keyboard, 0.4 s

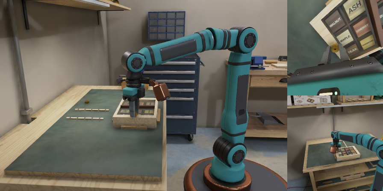R -44 382 988, 0 100 0, 44 0 90, 25. Base. Camera 466, 0 29 96, 100 1 0

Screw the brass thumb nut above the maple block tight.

> e46 x8
